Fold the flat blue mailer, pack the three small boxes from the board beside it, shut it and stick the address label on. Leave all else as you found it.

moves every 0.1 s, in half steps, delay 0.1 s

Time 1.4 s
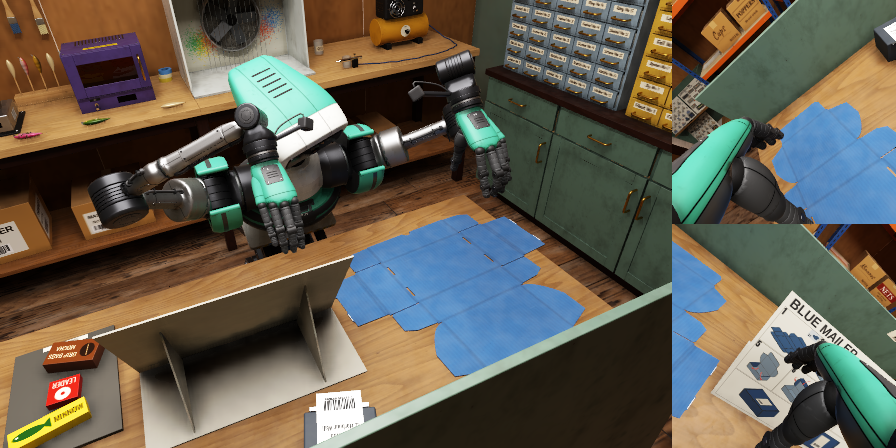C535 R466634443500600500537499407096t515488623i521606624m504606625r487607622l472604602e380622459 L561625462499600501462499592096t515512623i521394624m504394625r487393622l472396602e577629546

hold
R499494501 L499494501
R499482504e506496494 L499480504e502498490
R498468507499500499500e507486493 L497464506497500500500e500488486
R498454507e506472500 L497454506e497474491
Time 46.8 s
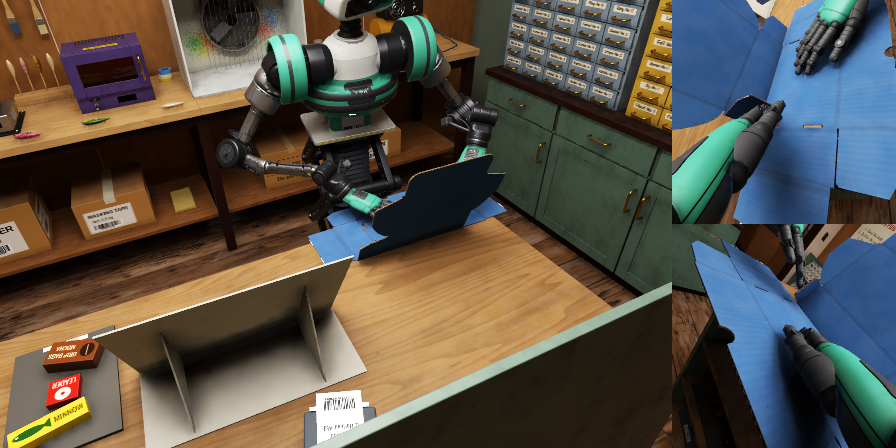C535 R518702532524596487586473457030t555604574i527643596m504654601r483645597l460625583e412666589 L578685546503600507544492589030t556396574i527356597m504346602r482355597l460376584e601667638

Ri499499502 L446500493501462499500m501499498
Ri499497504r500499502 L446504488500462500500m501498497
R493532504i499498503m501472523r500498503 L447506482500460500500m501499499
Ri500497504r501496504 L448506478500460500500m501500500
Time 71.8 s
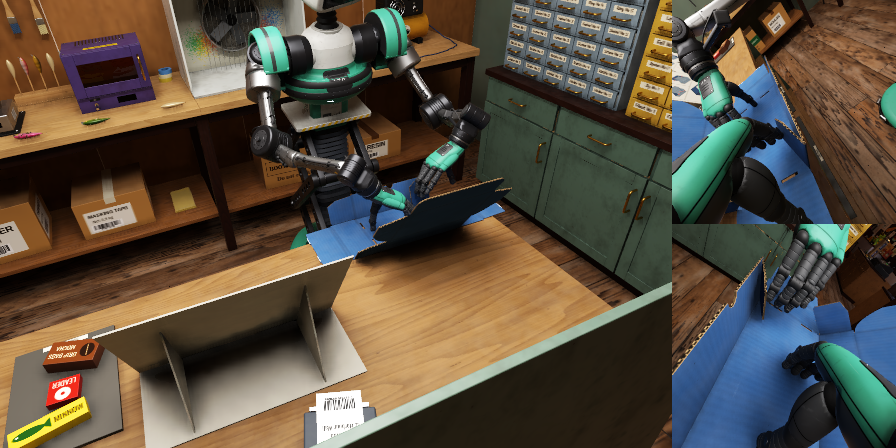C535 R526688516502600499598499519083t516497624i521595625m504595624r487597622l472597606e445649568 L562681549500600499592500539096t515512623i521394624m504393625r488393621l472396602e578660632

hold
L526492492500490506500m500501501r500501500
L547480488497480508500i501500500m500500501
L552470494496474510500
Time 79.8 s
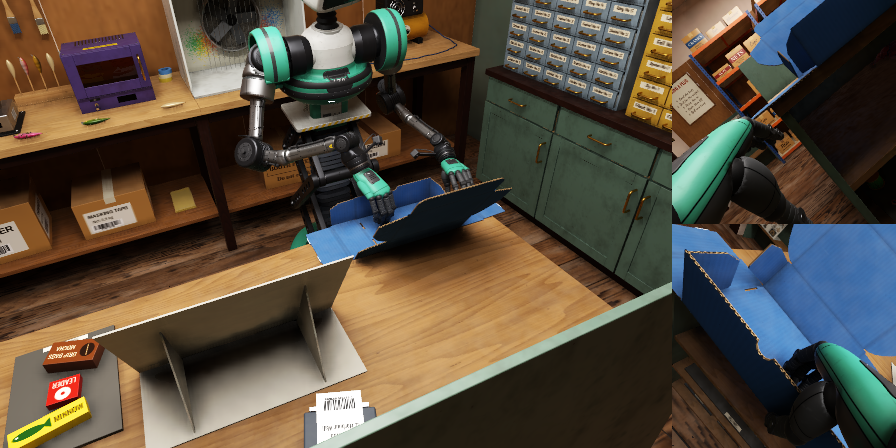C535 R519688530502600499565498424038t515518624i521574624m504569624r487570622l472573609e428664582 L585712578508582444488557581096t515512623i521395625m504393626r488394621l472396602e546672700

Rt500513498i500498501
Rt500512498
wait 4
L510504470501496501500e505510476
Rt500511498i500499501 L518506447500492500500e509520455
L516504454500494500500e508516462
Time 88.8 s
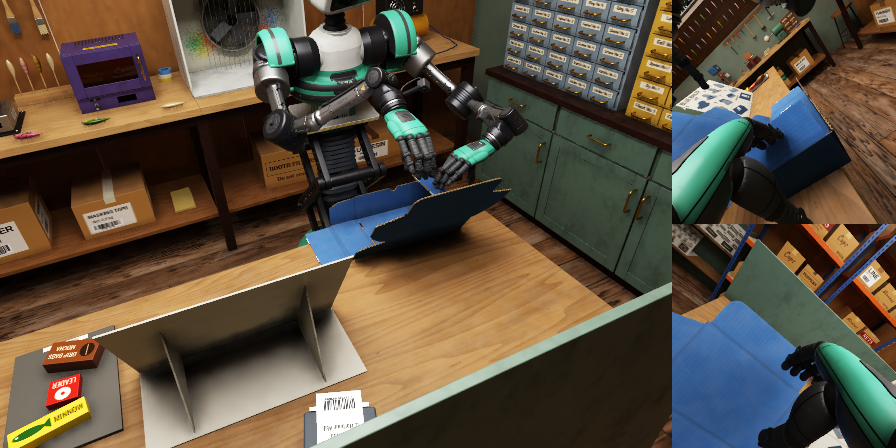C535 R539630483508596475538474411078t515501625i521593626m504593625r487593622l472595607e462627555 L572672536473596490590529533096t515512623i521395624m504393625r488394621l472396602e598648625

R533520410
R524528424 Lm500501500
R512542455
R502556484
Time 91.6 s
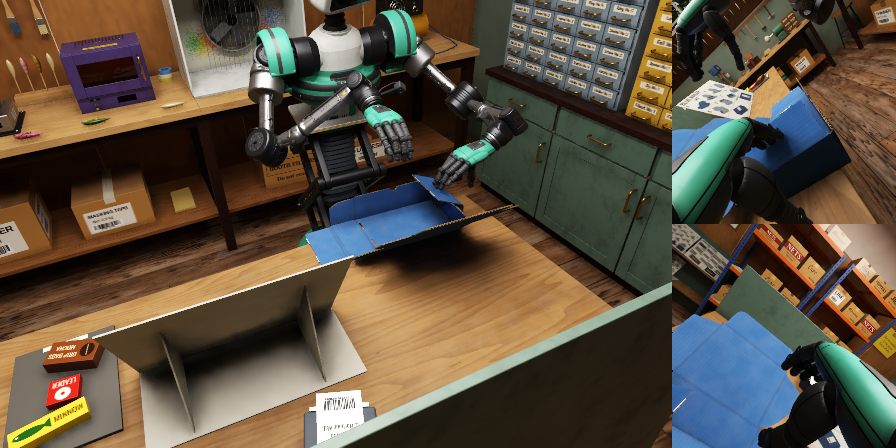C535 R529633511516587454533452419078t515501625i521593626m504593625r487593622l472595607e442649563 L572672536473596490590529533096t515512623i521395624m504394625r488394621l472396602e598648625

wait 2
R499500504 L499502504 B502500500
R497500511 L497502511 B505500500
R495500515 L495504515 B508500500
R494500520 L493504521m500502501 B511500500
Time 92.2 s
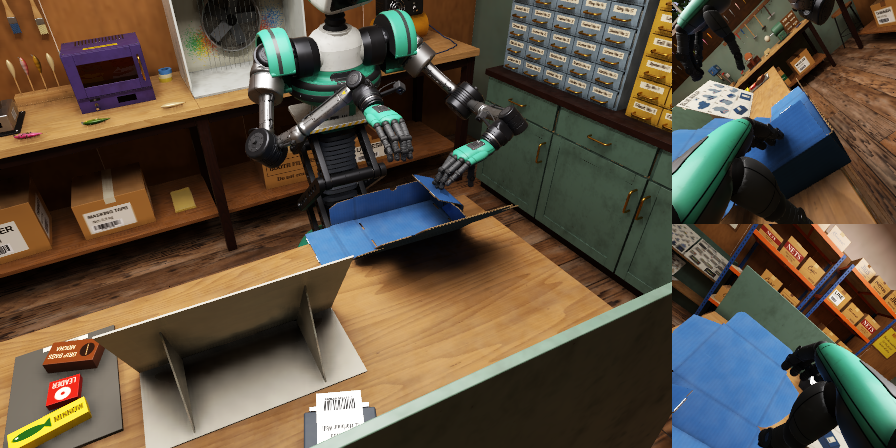C535 R529633511516587454533451419078t515501625i521593626m504593625r487593622l472595607e442649561 L572672536473596489590529533096t515512623i521395624m504394625r488394621l472396602e599649626

R491500522 L491502525 B513500500
R491500525 L492502527 B514500500
R490500527 L490502527 B514500500
R491500525 L490502527 B514500500
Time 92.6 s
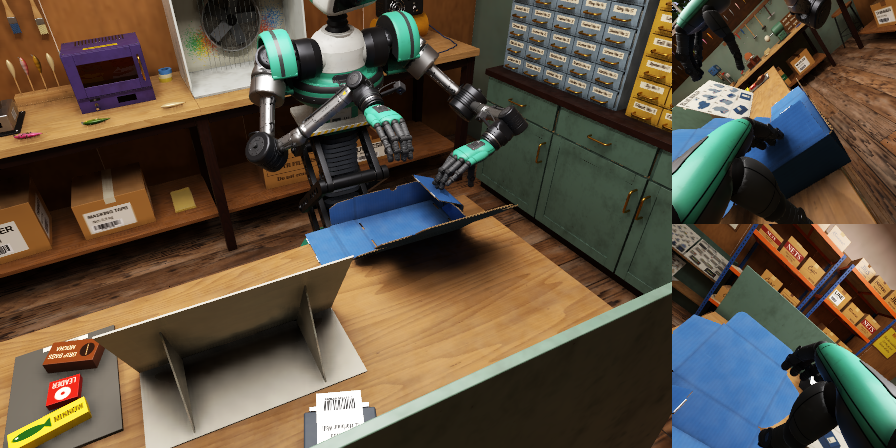C535 R529633511516587454533451419078t515501625i521593626m504593625r487593622l472595607e442651557 L572672536473596489590529533096t515512623i521395624m504394626r488394621l472396602e602651626

R493500521e492500500 L492504524 B512500500
R494500517 L494504520 B510500500
R496498513 L496502513 B507500500
Lm500502500
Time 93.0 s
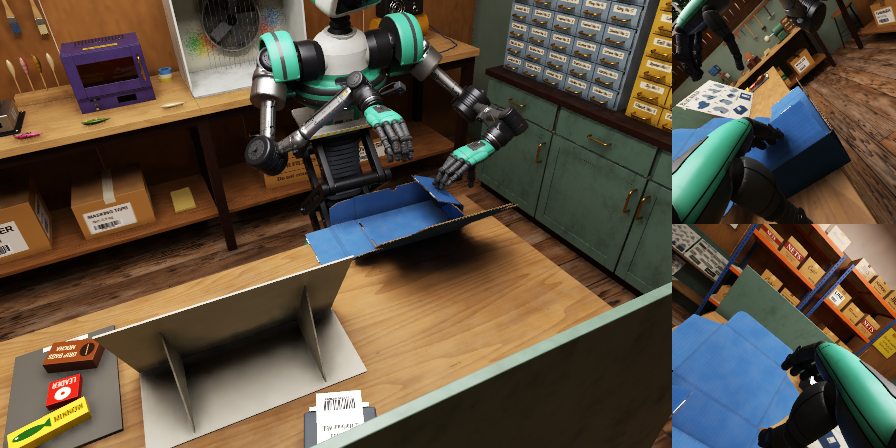C535 R529633511516587454533451419078t515501625i521593626m504593625r487593622l472595607e442651554 L572672536473596490590529533096t515512623i521395624m504393626r488394621l472396602e604652626

R497500503
L500500503
hold
hold
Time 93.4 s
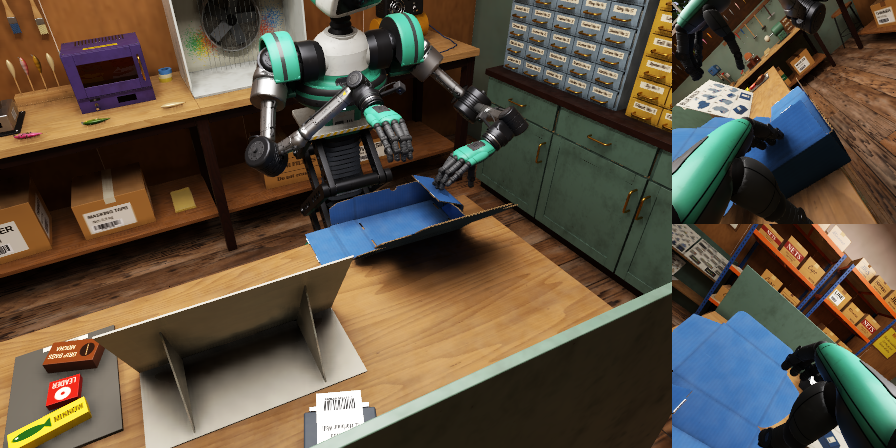C535 R529633511516587454533452419078t515501625i521593626m504593625r487593622l472595607e442651553 L572672536473596490590529533096t515512623i521395624m504394625r488394621l472396602e605652626

R512492458504500501500t500498500i500502500m500502500r500502500l500502499 L500500500500500500500
R524486418511500503500t500495500i500506500m500505500r500506500l500504498 L500500500
R532482397514500503500t500495500i500505500m500505500
R532482397513500502500
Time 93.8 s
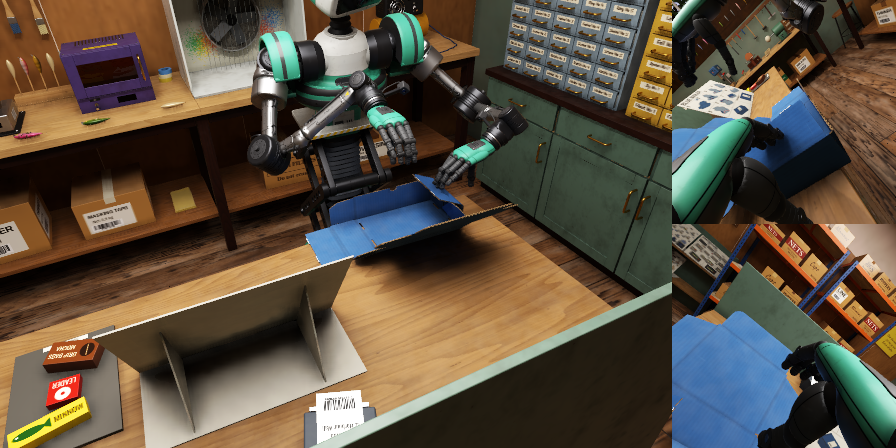C535 R532632500515590459534457417085t515497625i521597626m504596626r487597622l472598606e448647550 L572672536472596489590530533096t515512623i521395624m504394625r488394621l472396602e605652626

R530480399511500503500 Lm500501500
R529482400511500503500e547444474
R530492404510500502500
R528506411510500502500 Lm500500501
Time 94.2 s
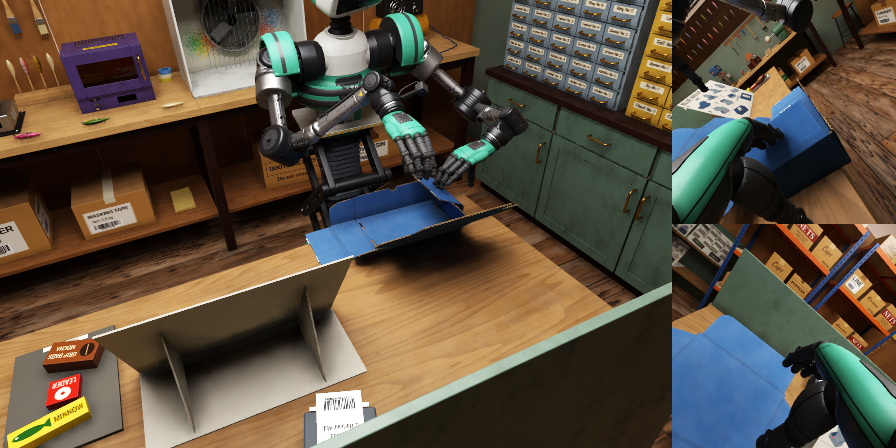C535 R538629482512594467535465413088t515495624i521598626m504598625r487599622l472599605e456639546 L572672536472596489590530533096t515512623i521395624m504394625r488394621l472396602e605652626

R528516417508500503500
R527522418507500502500
R527524418507500502500
R525524425507500502500
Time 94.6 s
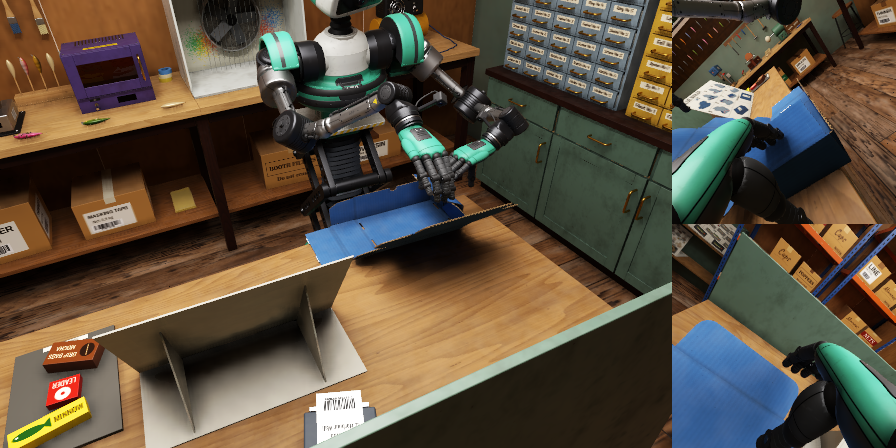C535 R545632463510596475536473411088t515495625i521598626m504598625r487599622l472599605e470625544 L572672536472596489590530533096t515512623i521395624m504394626r488394621l472396602e605652626

R516514454
R506506483500500500500
R500514497 Lm500500499
R499530501501500501500
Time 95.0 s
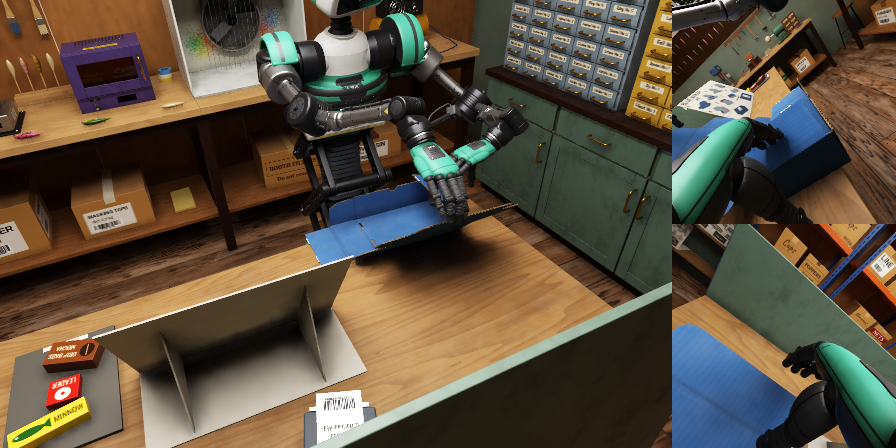C535 R547635455509597478536477410088t515495625i521598626m504598625r487599622l472599605e476619545 L572672536472596489590530533096t515512623i521395624m504394626r488394621l472396602e605652626

R499540501
R501540501501500501500
R499540501503500500500
R499536501503500500500 Lm500500501
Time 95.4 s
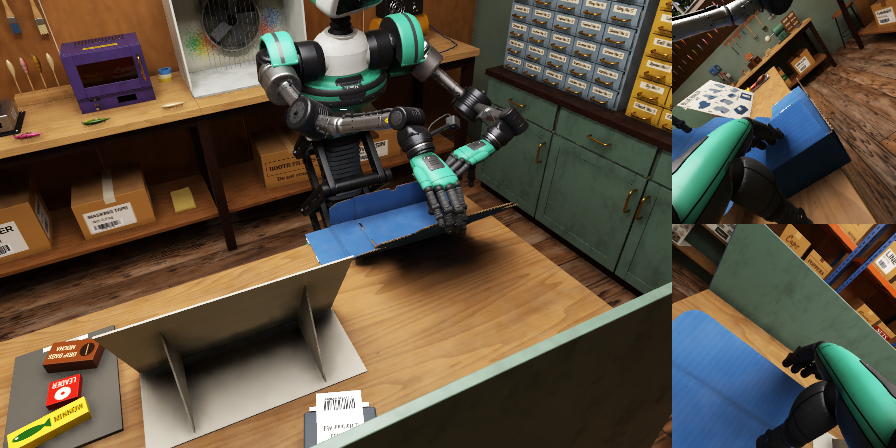C535 R547644455508598480536478410088t515495625i521598626m504598625r487599622l472599605e476623546 L572672536472596490590530533096t515512623i521395624m504394625r488394621l472396602e605652626

R499524501
hold
hold
hold
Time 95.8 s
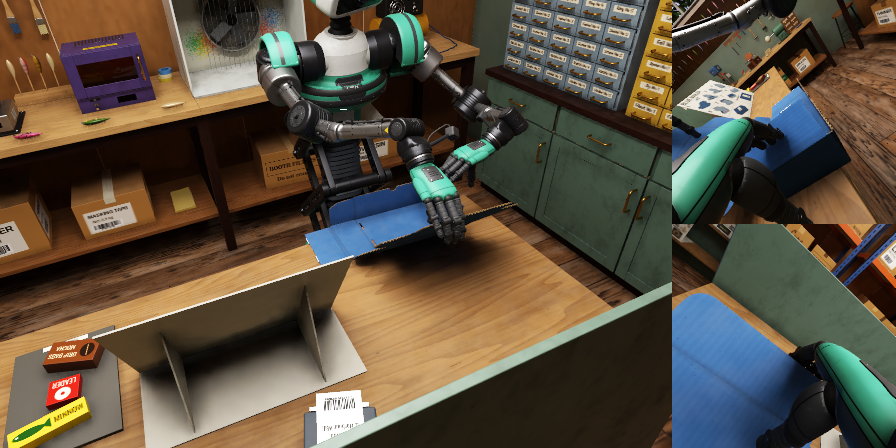C535 R547648455508598481536479409088t515495625i521598626m504598625r487599622l472599605e476624546 L572672536472596489590530533096t515512623i521395624m504393625r488394621l472396602e605652626

hold
R494488517497502500500t500502500i500498500m500498500r500498500l500502499
R487478535496502499500t500505500i500496500m500495500r500496500l500498501
R482474545496500499500i500496500r500496500l500496502 Lm499501500
R481474546496500499500t500503501i500499501m500501500r500495500l500494503e456532498
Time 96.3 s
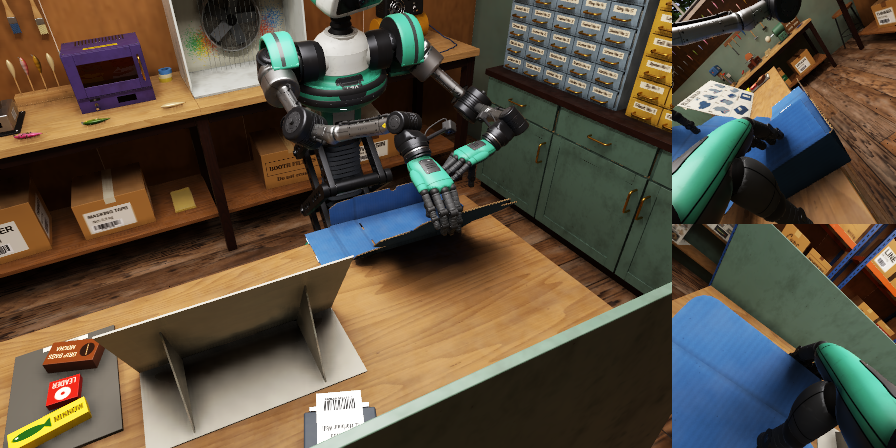C535 R546645460509597478535476410082t515499625i521596625m504595625r487596622l472599605e472628546 L572672536472595489590530533096t515512623i521395624m504393625r488394621l472396602e605652626

R484476546493500498500t500512501i500494501m500499500e458528499
R484478546493500498500t501521501i500488502m500496500l500501500
R485480548494500497500t501530499i499483502m500492500l501498501
R485480548493500496500t501521499i499487501m500495500
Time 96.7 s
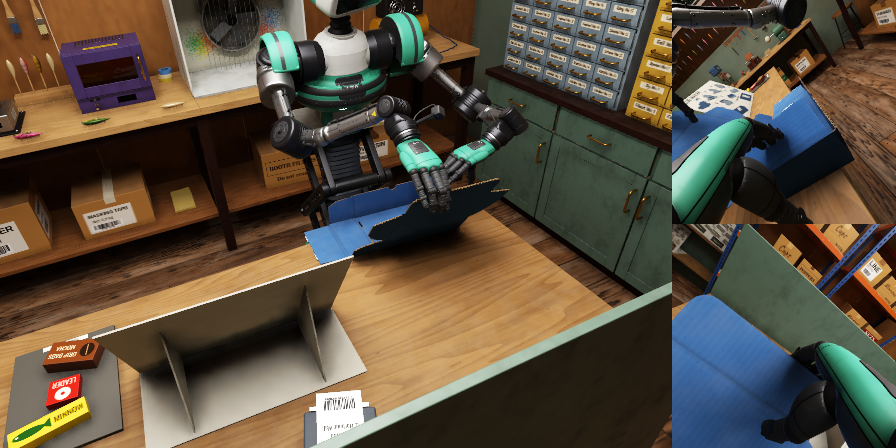C535 R542638470511595472535470411054t516519626i521587627m504591625r487593622l472596607e462636546 L572672536472596489590530533096t515512623i521395624m504394625r488394621l472396602e605652626

R484478546490500496500t499481499i500507498m500503500r500501500l500499500
R482478545492498497500t499472499i501512497
R484480546492498497500i501513497
R482484548492500497500t500491499i500503500 Lm499500501
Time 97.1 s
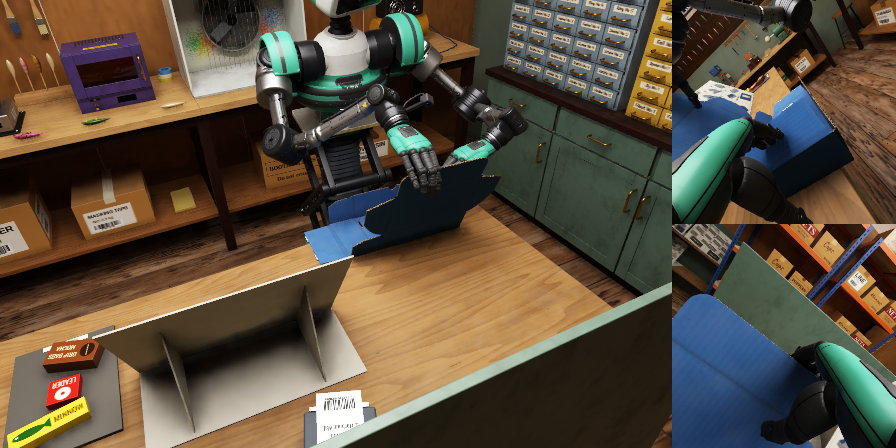C535 R538633480514593465534462414077t515502625i521595625m504593626r487593622l473592608e455641547 L572672536472596490590530533096t515512623i521395624m504394625r488394621l472396602e605652626

R482486551492500497500
R482486551492500497500i500497501
R484486549492500497500l499504499
R484488546493500498500e477510505
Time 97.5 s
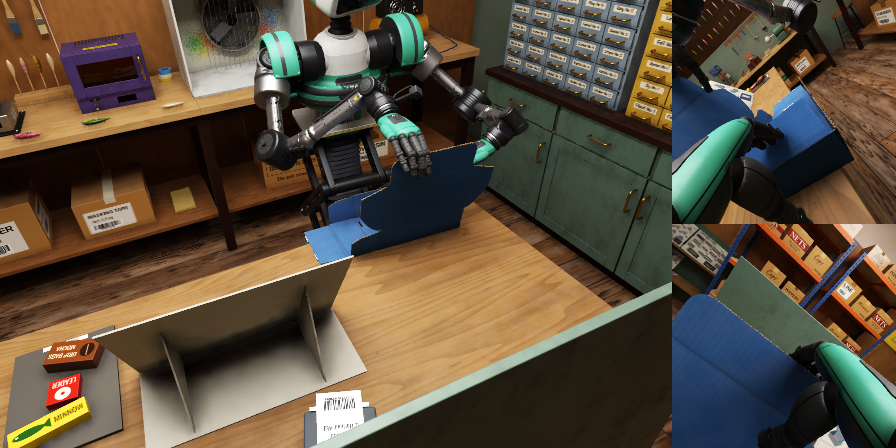C535 R535630489516590459533456417079t515500625i521594626m504593625r487593622l473592608e451644549 L572672536472596489590530533096t515512623i521395624m504394626r488394621l472396602e605652626

R484492546496500499500e477508505
R484496544496500499500
R485498542l500499500
R485498542497500500500 Lm500501500
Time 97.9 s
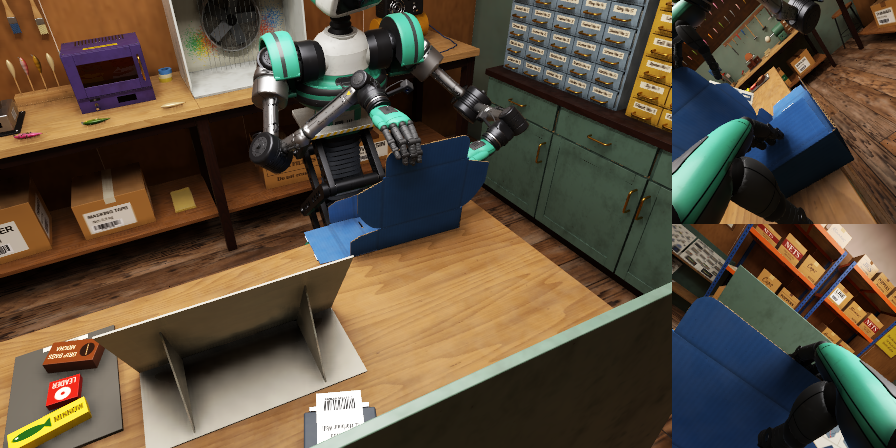C535 R531629500517588455533452419079t515500625i521593626m504593625r487593622l472595607e445647551 L572672536472596489590530533096t515512623i521395624m504393626r488394621l472396602e605652626

R485498542496500499500
R485498542l501498501
R485498542497500497500
R485498539
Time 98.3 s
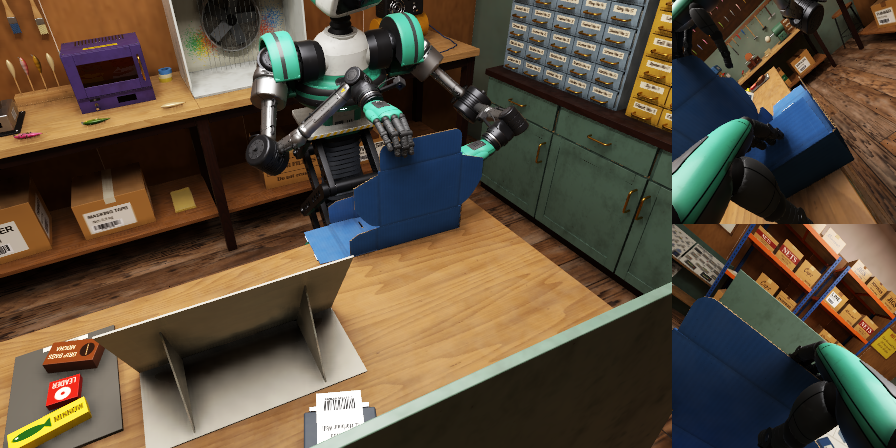C535 R528628508519586453532449420079t515500625i521593626m504593625r487593622l473594607e442650553 L572672536472596490590530533096t515512623i521395624m504394625r488394621l472396602e605652626

R491498525497500500500
Rl499500500
Rl499502499
hold
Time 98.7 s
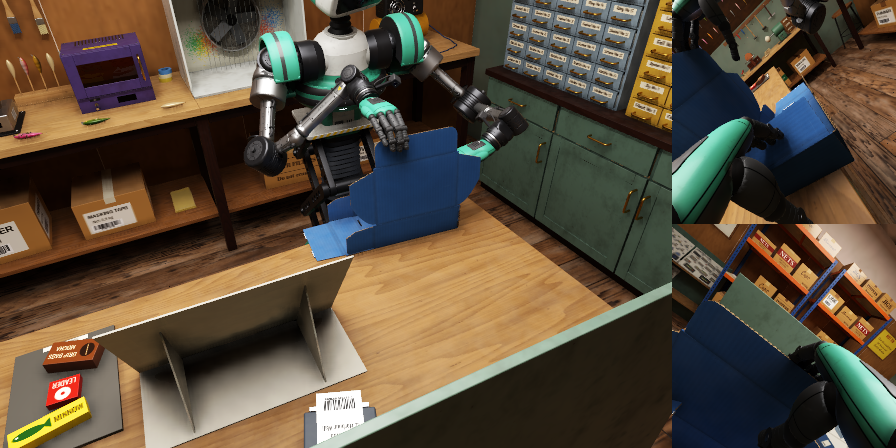C535 R527628511519585452532448421079t515500625i521593625m504593625r487593622l472593607e442651553 L572672536472596490590529533096t515512623i521395624m504393625r488394621l472396602e605652626

Rl500501500 Lt500498501i500502501m500503500r500502500l500502501
Rl500501500 L496502499501502496500t500494502i500503501m500502500
L492504494503504494500t500484504i499508503m500505501
L489504494503504494500t500499500i500501500m500502500
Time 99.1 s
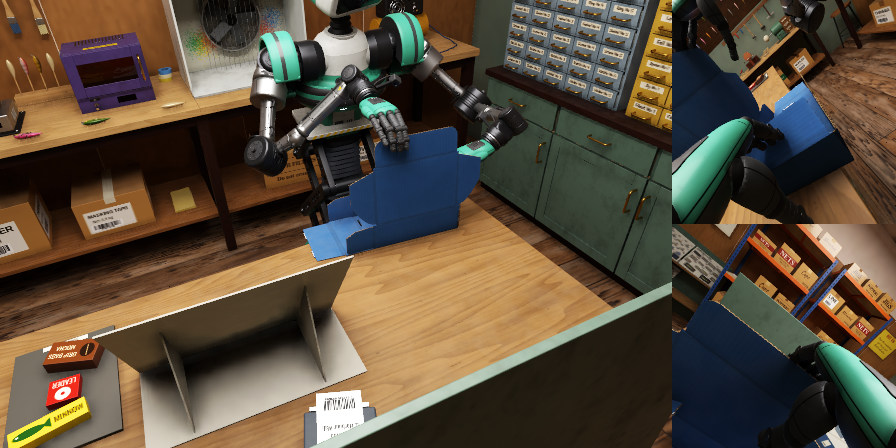C535 R527628511519586452532448421079t515500625i521593625m504593625r487593622l472595607e442651553 L572672536474596490590528532096t515509624i521397625m504395625r488396621l472398603e605652625

L489504494502504493500t500502499i500501500m500503500r500503500
L487506496503504492500t500503499i500496499m500499500l500501501
L486506494503504492500t500491502i500499500m500501500
L486506494502504493500t500484503i500503501m500503501
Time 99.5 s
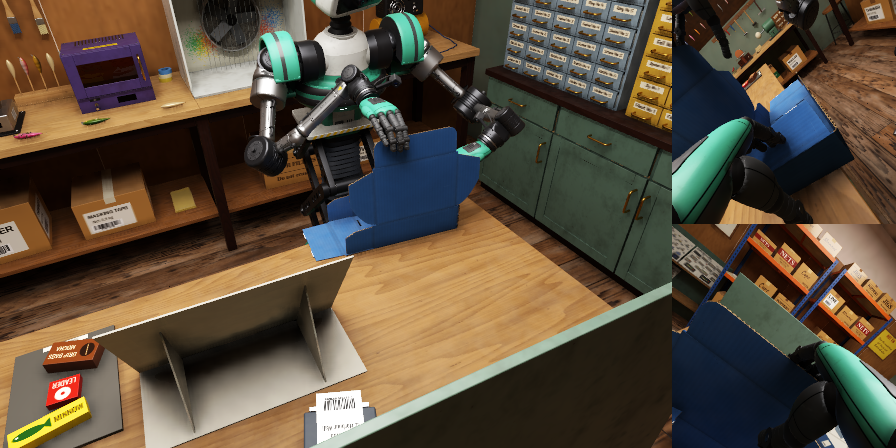C535 R527628511519586452532448421079t515500625i521593625m504593625r487593622l472595607e442651553 L570673534477597492592524530092t515506625i521401626m504397625r488398621l472398604e604651622

R500500500 L489506494502504493500t500479502i500509502m500506501r500503500l500503501
L490508496503504492500t501471499i500515502m500508500
L490508496504502490500t501479498m500506500r500504500l500503502
L492510497504500490500t501482496i500514500m500507500
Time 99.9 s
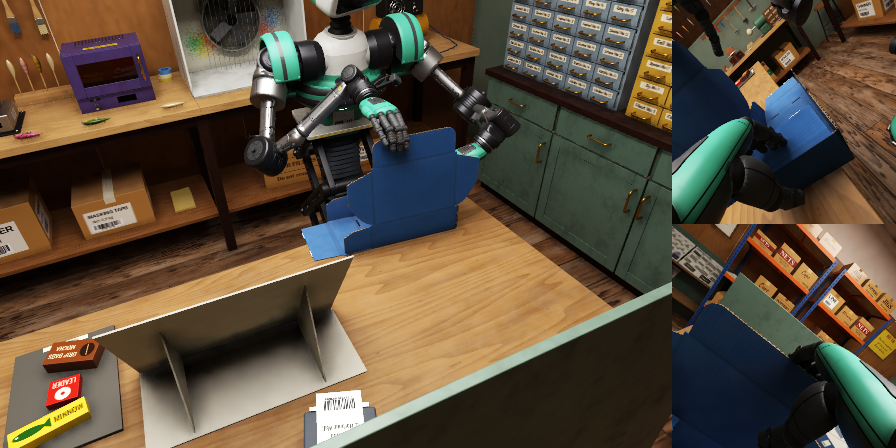C535 R527628511519586452532448421079t515500625i521593625m504593625r487593622l472595607e442651553 L567674533483598495594518528051t516474626i521411628m504406625r488402621l472402605e603651619

L493510498504500490500t501490496i500513499m500508500
L493512498502500490500t500503499i500507499m500505500r500502500l500501501
L494514500502500490500t499516501i500502498m500505500r500509501l500508503
L496514499503500492500t498529501i500492498m500497500r500506500l501505502
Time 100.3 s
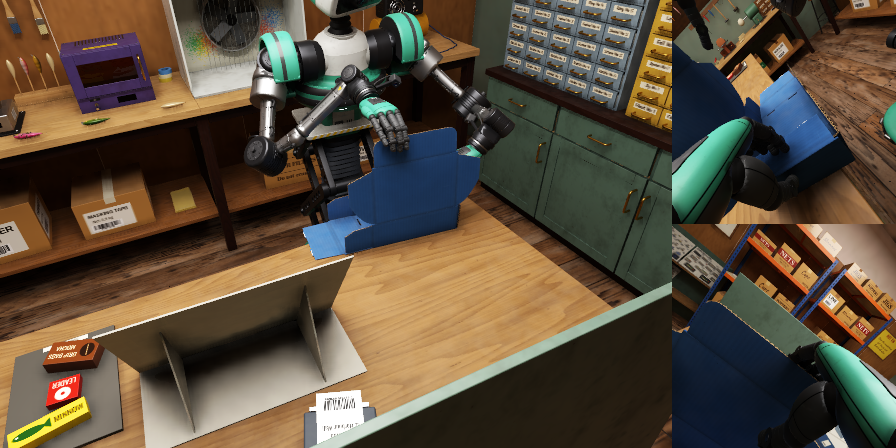C535 R527628512519586452532448421079t515500625i521593625m504593625r487593622l472595607e442651553 L566676533489599496595512528042t516472624i521418627m504413626r488406621l472406607e602650618

L496512499503500492500t499525501i500490499m500496500r500503500
Lt499516500i500491499l500497499
Li500494499m500498500
Li500499500
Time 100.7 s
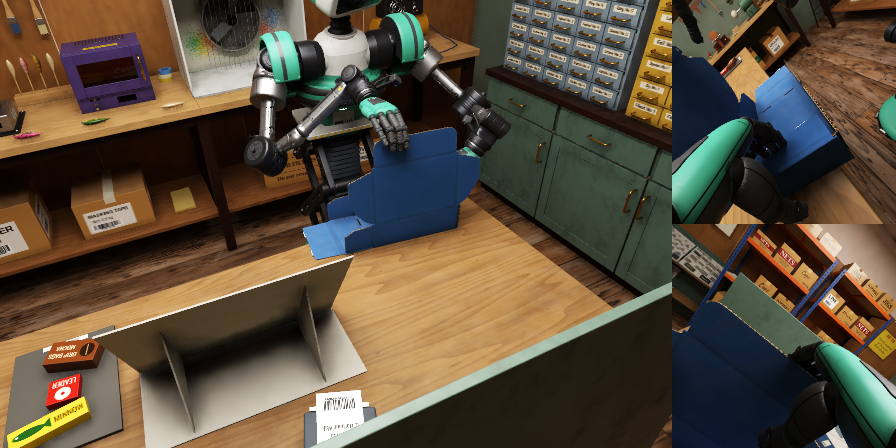C535 R527628511519586452532448421079t515500625i521593625m504593625r487593622l472595607e442651553 L565677533492600498596509528074t515497625i521407625m504409625r488409621l473408608e602650617

Li500502500
hold
R501500496503502500500
R505502476503506500500
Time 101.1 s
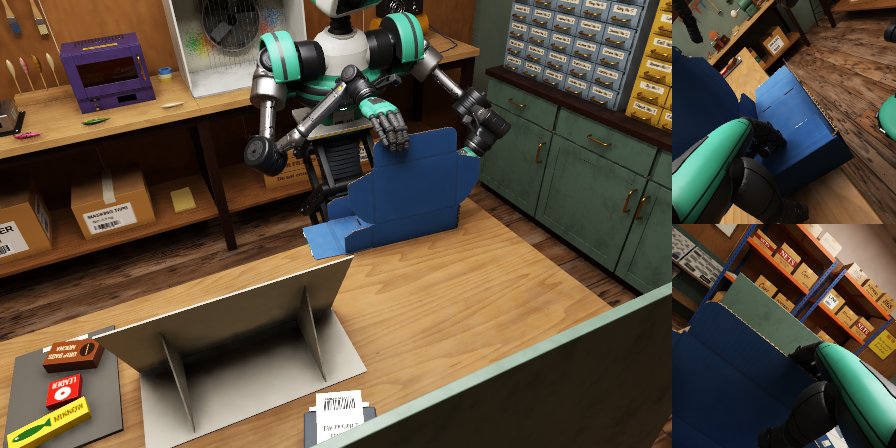C535 R527628511519586452531449420079t515500625i521593625m504593625r487593622l472595607e442651553 L565677533492600497596509528074t515497625i521409625m504408625r488409621l473408608e602650617

R506500458504508501500
R508496451504508501500 Lm500501500
R506486458503508500500e517478483
R505464476
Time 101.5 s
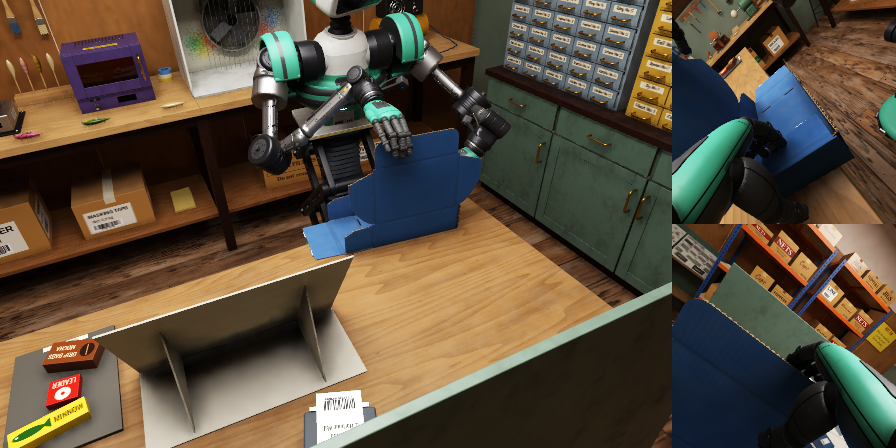C535 R529627502515587454527451417079t515500625i521593626m504593625r487593622l472595607e446648551 L565677533492600497596509528074t515497625i521409625m504408625r488409621l473408608e602650617

R500444497t500502500i500497500m500497500r500498500l500497501 Lm499502501
R492450530500496500500t500504500i500498500m500499500 L501502501
R485470559501492501500t500517501i500491501m500495500
R477490586501488501500t499500500i500499500m500499500
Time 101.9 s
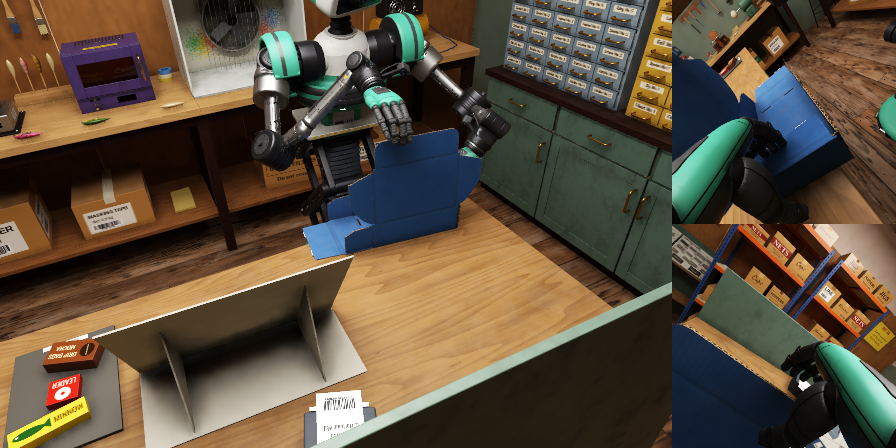C535 R527618507516588454529452417070t515506625i521590626m504591626r487592622l472592608e448644549 L565677533492600497596509528074t515497625i521409625m504408626r488409621l473408608e602650617

R473498599501484501500t500509500i500494500m500496500 Lm500502500
R473504607503484500500t500493499i500504499m500501500e480516511
R473508601504484501500t500491499i500507500m500505500r500503500l500503499 Lm500502500
R477516577507480504500t500488499i500509500m500507500r500505500l500504499
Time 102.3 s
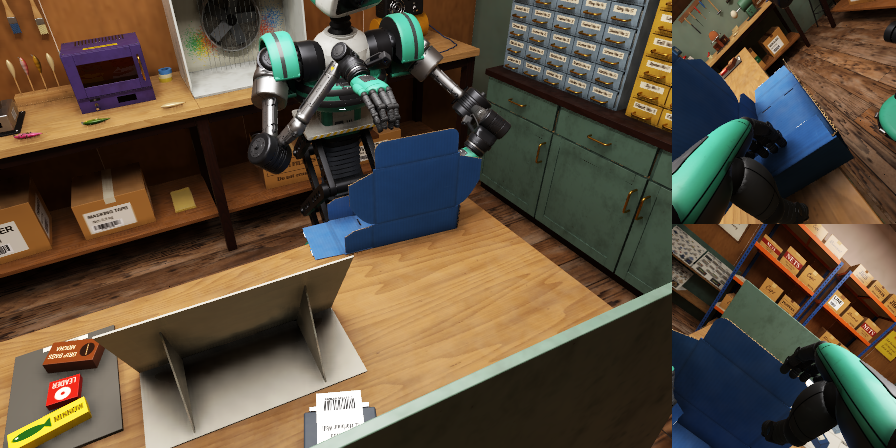C535 R522619528521588457538452421071t515505625i521591626m504591626r487592622l472593608e444648551 L565677533492600498596509528074t515497625i521409625m504409625r488409621l473408608e602650617

R484526546508474509500l500504498
R490538515511468512500
R493546493514466512500l500502499 Lm501503500
R495548483514466512500
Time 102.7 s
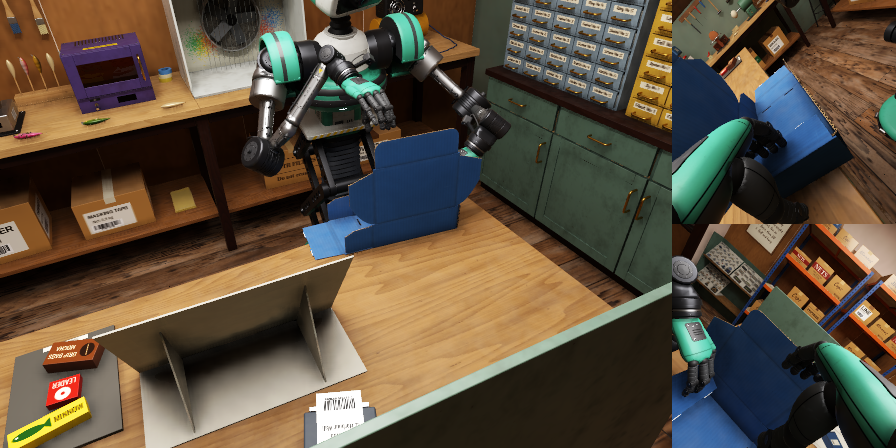C535 R520625534522591466554459427083t515498624i521595626m504596626r487596622l473594607e439651554 L565677533492600497596509528074t515497625i521409625m504409625r488409621l473408608e602650617

R496546482511464512500
R497546483511464512500
R497546483513466510500 Lm500503500
R497546483513466510500
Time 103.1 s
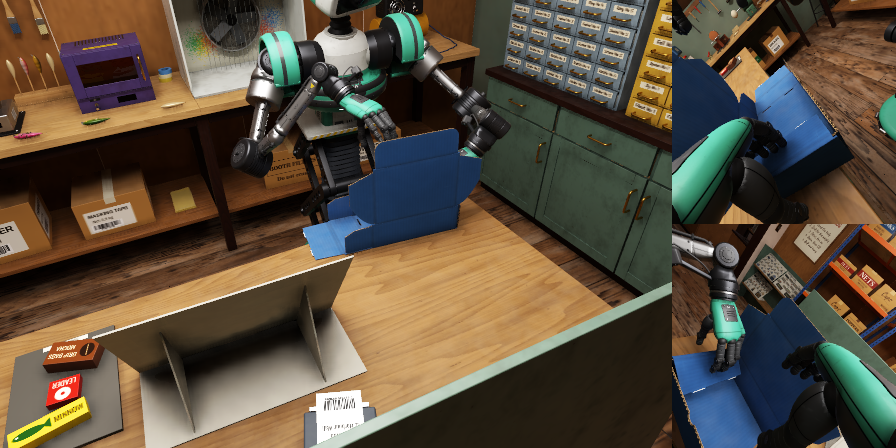C535 R519636531521596481577472442083t515498624i521595626m504596626r487596622l473595607e429655559 L565677533492600497596509528073t515497625i521409625m504409625r488409621l473408608e602650617

R497546483511464512500
R500548483511464512500
R506548483510464513500
R512548480507464513500 Lm500503500
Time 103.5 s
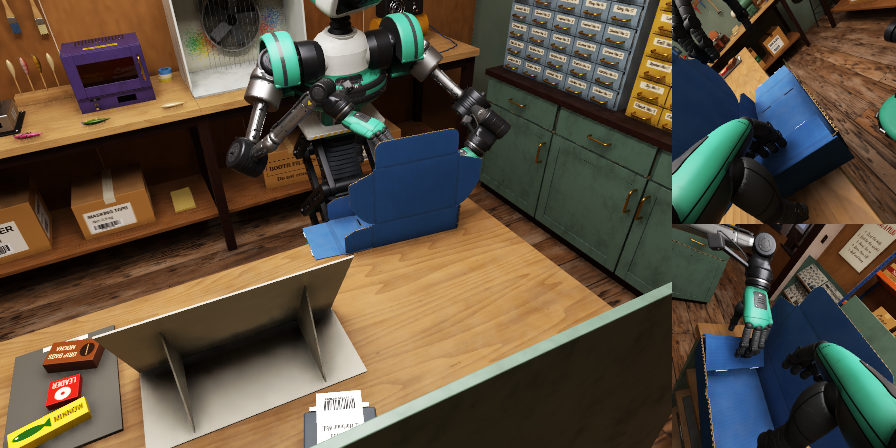C535 R519646528515599494591484462083t515498624i521595626m504596626r487596622l473595607e427655560 L565677533492600497596508528073t515497625i521409625m504409625r488409621l473408608e602650617

R517548478504464513500
R520548478503464514500
R519548479501464513500
R519548479501464513500
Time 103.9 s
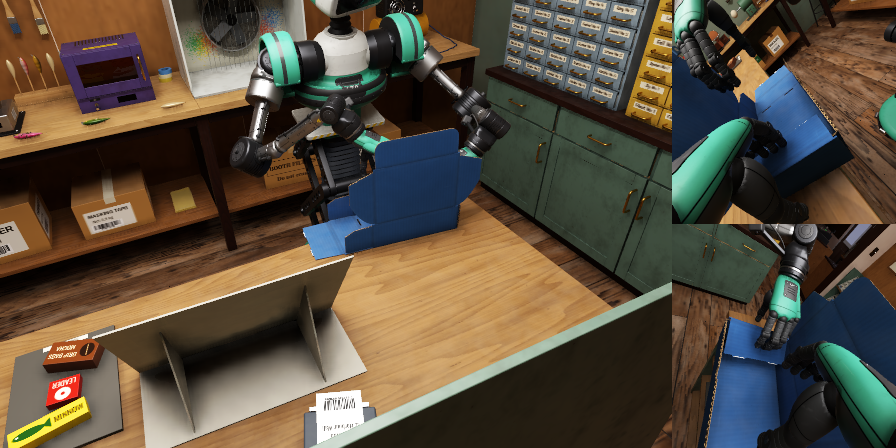C535 R522655524507600498599493484083t515498624i521595626m504596626r487596622l473595607e430653558 L565677533492600497596508528073t515497625i521409625m504409625r488409621l473408608e602650617

R517544481503468511500
R510524487501480507500
R504508496
Lm500503501
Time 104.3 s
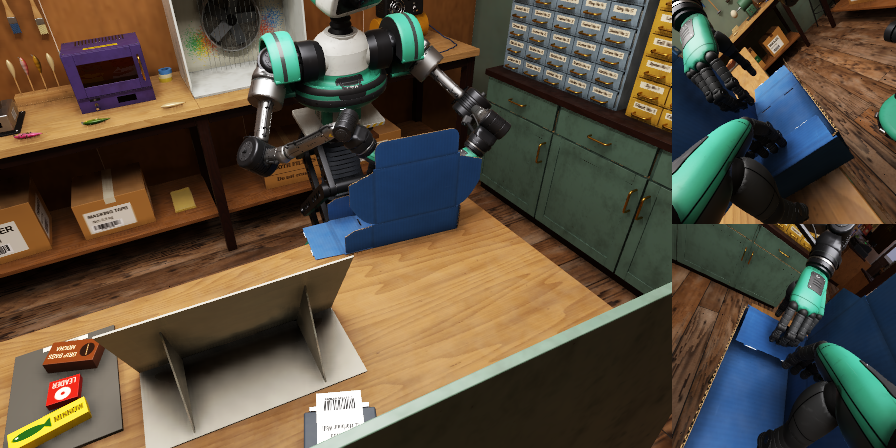C535 R524662520500600500600500503083t515498624i521595626m504596626r487596622l473595607e436651554 L565677533492600498596508528073t515497625i521409625m504409625r488409621l473408608e602650617

hold
R500508500
R504550496500498500500
R507592493 Lm500503500
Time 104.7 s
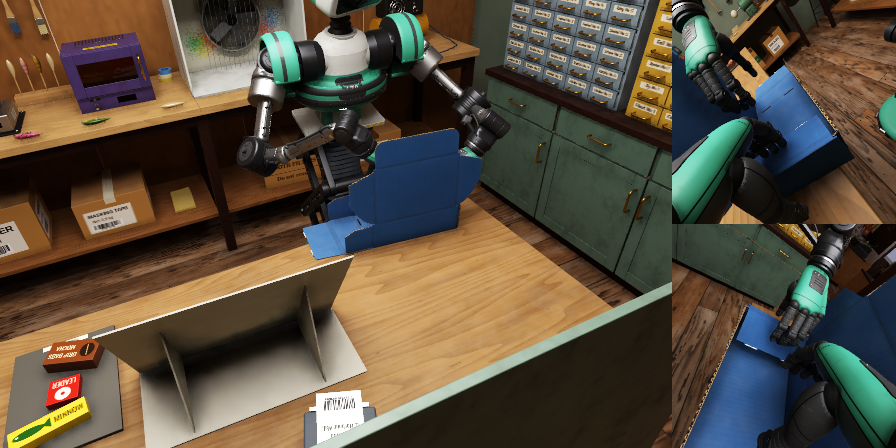C535 R524664520500600500600500503083t515498624i521595626m504596626r487596622l473595607e436652555 L565677533492600497596509528073t515497625i521409625m504409626r488409621l473408608e602650617

R507608493500496500500
R506598494
R504574499
R503550500 Lm500503499
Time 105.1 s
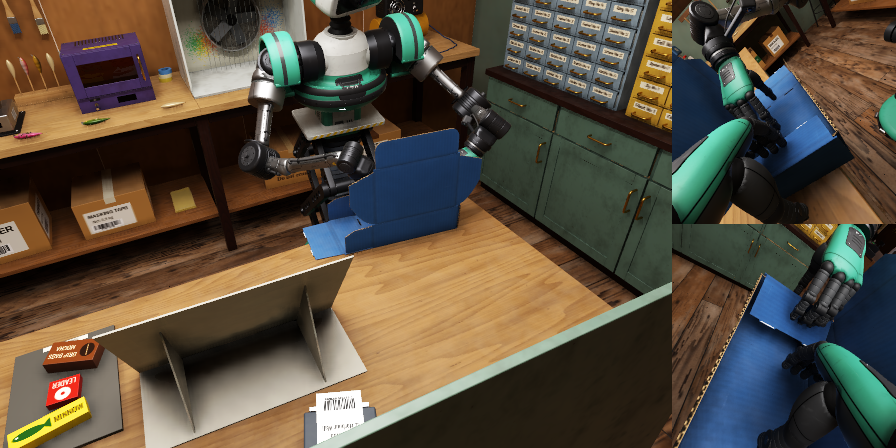C535 R526686519500600501600500505083t515498624i521595626m504596626r487596622l473595607e436658560 L565677533492600498596508528073t515497625i521409625m504410626r488409621l473408608e602650617

R500524500
hold
Lm501503500
hold
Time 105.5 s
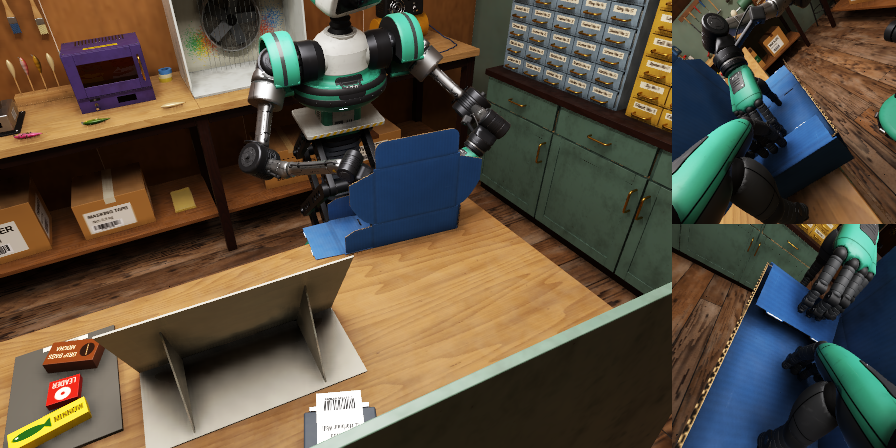C535 R526688519501600500600499505083t515498624i521595626m504596625r487596622l473595607e435659561 L565677533492600498596508528073t515497625i521409625m504410625r488409621l473408608e602650617

R500508500m500501501 Lm501502500
R500514500
R499518501
R497524500m499502501 Lm500502501
R497526500
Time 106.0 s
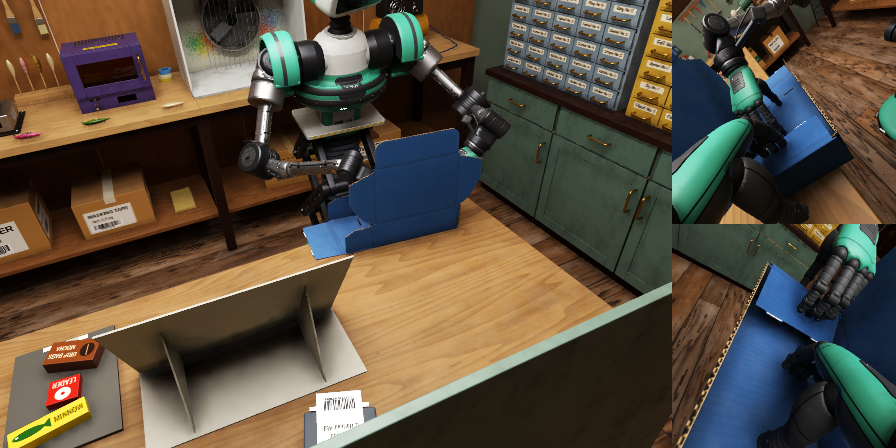C535 R526688519502600499600498505083t515497624i521595626m504594625r487596622l473595607e435659561 L565677533492600497596508528073t515497625i521409625m504409625r488409621l473408608e602650617

hold
Rt500502501m499504502
hold
Rt500503501
Rm499505502 L500504497t500499500i500502501m500503500r500502500l500502501
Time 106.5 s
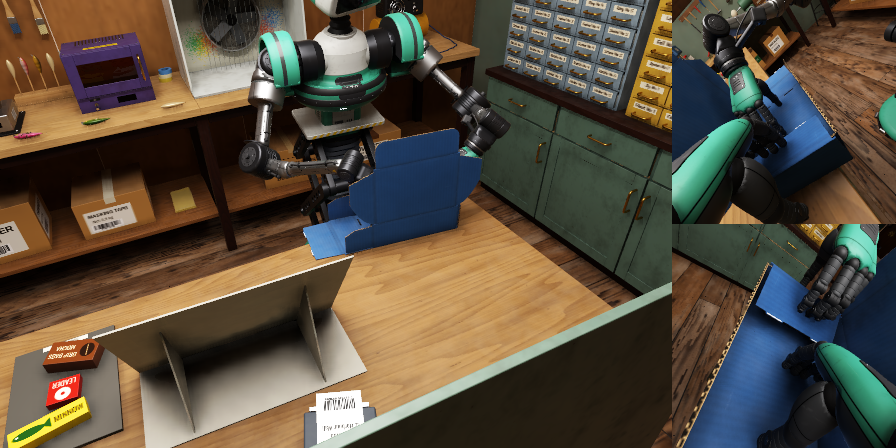C535 R527688519502600499600498505083t515496624i521595626m504594625r487596622l473595607e435659561 L565677533492600497596508528073t515497625i521409625m504410626r488409621l473408608e602650617

R494530500 L499508496501500499500t501498500i500504501m500501500
Rm499506502 L497514494503502497500t501489500i500508500m500503499r500504500l500504501
Rt501503500 L496518493503502494500t501487500i500508500m500503500r500505500l500505501
Rm499506501 L497518491503502494500t500496500i500503500m500501500l500503500
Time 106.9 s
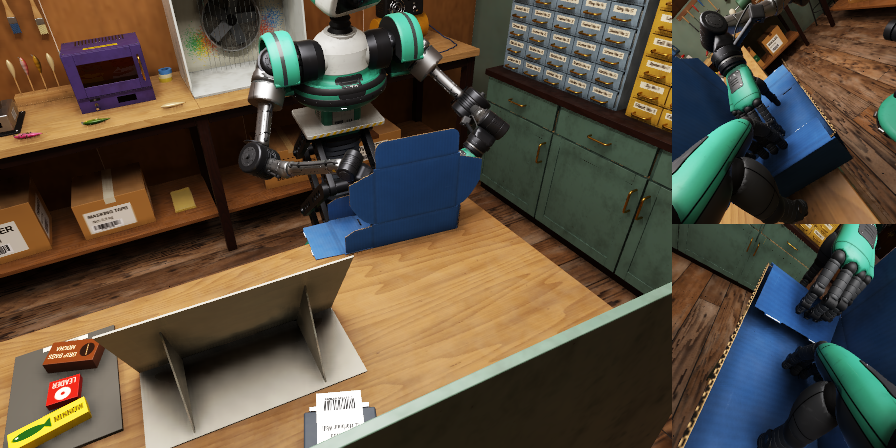C535 R526688519502600499600498505083t515497624i521595626m504594625r487596622l473595607e435659561 L565679533494600498596507528060t516488625i521415625m504412625r488413621l473412609e601650616

Rt501503500m499507501 L499514493503502494500t500501500i500503500m500502500r500505500l500503500
L499512493l500502500
Rt501503501 L497512494500500494500t500501500
L497512494502500493500
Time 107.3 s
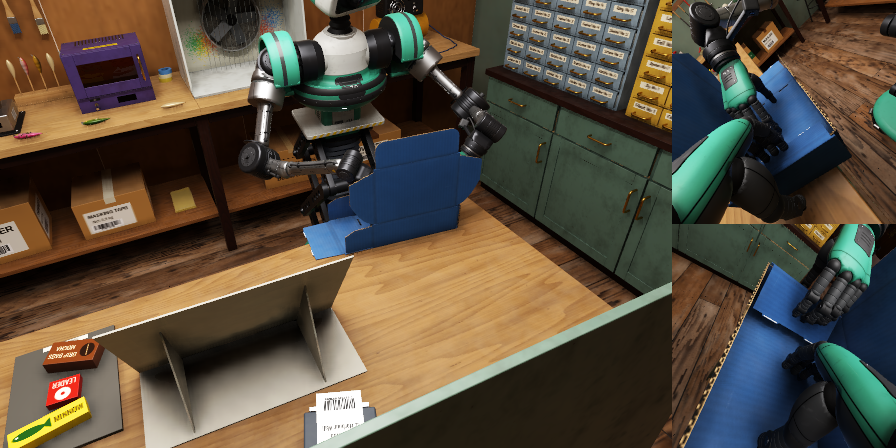C535 R526688519502600499600498505083t515497624i521595626m504595625r487596622l473595607e435659561 L564680533496600499596504527059t515489625i521416625m504414625r488418621l473415609e601650616

L499512496t500496499i500505500m500504500r500502500l500502500
Rm499507502 L500512494501500496500r500504500l500505500
L501512496t500495499i500506500m500505500r500505500l500505500
L501512496t500495500i500506500m500505500r500506500l500505500
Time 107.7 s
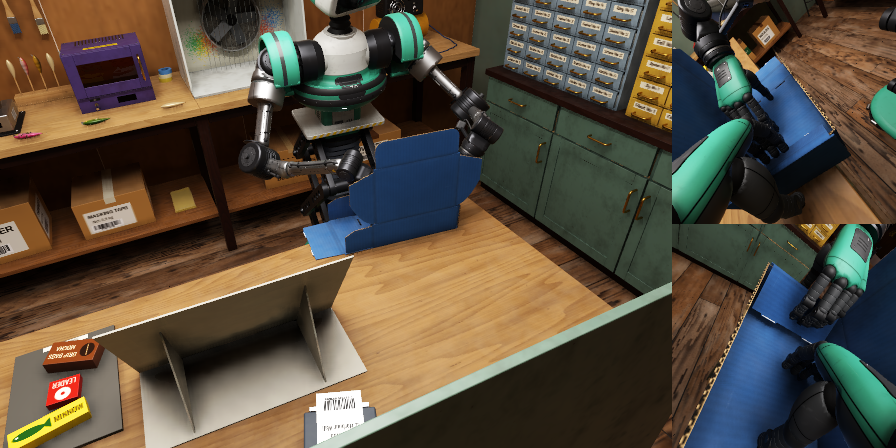C535 R526688519502600499600498505083t515498624i521595626m504595625r487596622l473595607e435659561 L564682532499600500596501527052t516486624i521419625m504417625r488421621l473419609e600651615

Rm499508501 L501512496501500499500i500506500r500505500l500504500
L501510496t500496500i500506500m500504500r500505500l500504500
L503508494t500496500i500505500m500504500r500501500l500504500
L504506493t500496500i500505500m500504500r500501500l500504500
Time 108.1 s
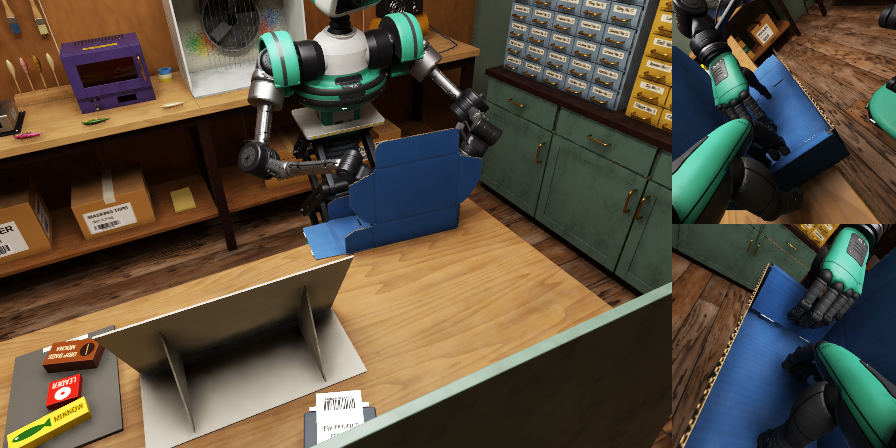C535 R526688519502600499600498505083t515498625i521595626m504595625r487596622l473595607e435659562 L563683532500600500596500527042t516481624i521425625m504422625r488426621l473424609e600651615

Rm499508501 L504504493t500496500i500505500m500504500l500504500
Rt502503501m499509501 L504502493t500496500i500506500m500504500l500504500
Rt502503500 L504502493t500496499i500506499m500504500l500503500
L506502492t500496499i500507499m500504500l500503500
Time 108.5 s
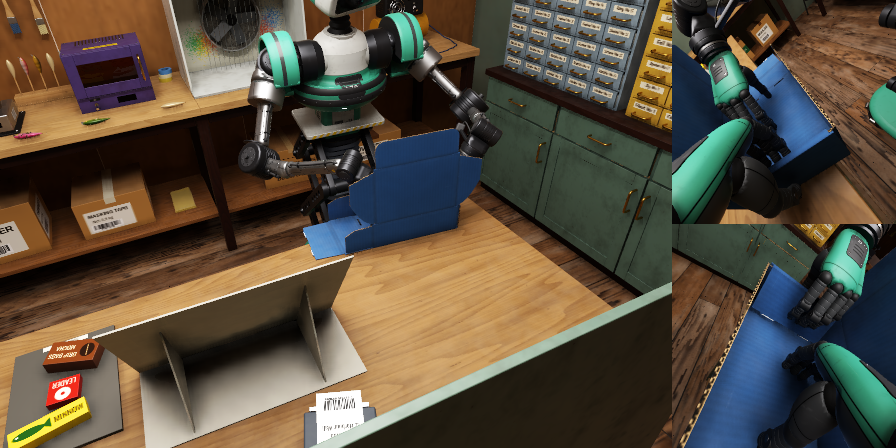C535 R526688519502600499600498505082t515498625i521595626m504596625r487596622l473596607e435659561 L564683532500600500596500527033t516475624i521428626m504427625r488427621l472430609e600651615

L506502492t500497499m500504499l500503500
Rm499509500 L506500492
Rt501502501 Lt500498500i499506499l500502500
L507502493m500502500
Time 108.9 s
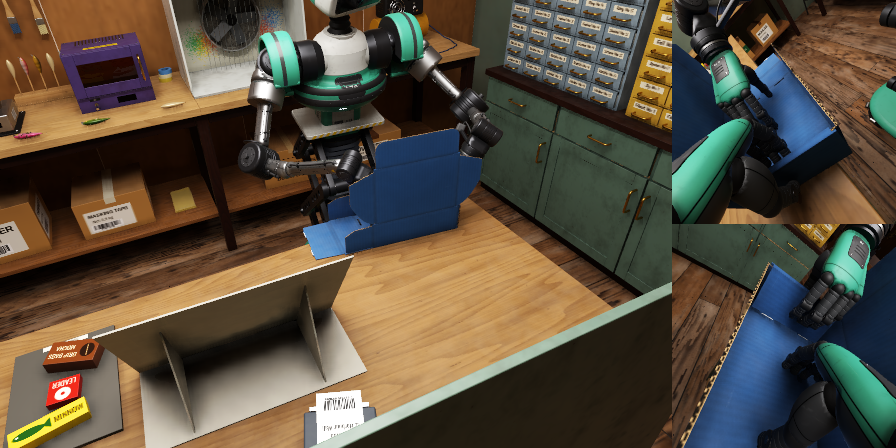C535 R526688519502600499600498506083t515498624i521595626m504596625r487596622l473596607e435659562 L564683531500600500596500527028t516473623i521430625m504429625r488427621l472433609e600651614

L507502493m500503500l500501500
Ll500501500
Lt500499500i500505499m500503500l500502500
hold
